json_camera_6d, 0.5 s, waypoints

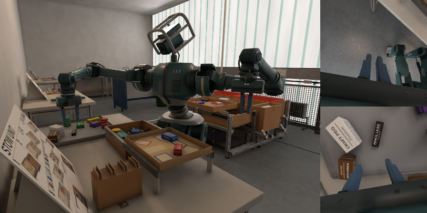R -467 65 1037, 1 98 22, 76 -15 63, 54. L 342 15 792, 0 98 21, -82 -12 56, 12. Base. Camera 1169, -1 -98 -21
{"right": {"position": [-0.467, 0.065, 1.037], "rotation": [-0.652, -0.160, 0.741, 0.758, -0.153, 0.634], "gripper": 0.054}, "left": {"position": [0.342, 0.015, 0.792], "rotation": [-0.570, 0.173, -0.803, -0.821, -0.118, 0.558], "gripper": 0.012}, "base": [0.000, 0.000, 0.000]}

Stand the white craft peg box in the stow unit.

{"right": {"position": [-0.558, 0.069, 1.058], "rotation": [-0.864, -0.108, 0.492, 0.503, -0.199, 0.841], "gripper": 0.057}, "left": {"position": [0.342, 0.015, 0.792], "rotation": [-0.571, 0.174, -0.803, -0.821, -0.118, 0.558], "gripper": 0.012}, "base": [0.000, 0.000, 0.000]}
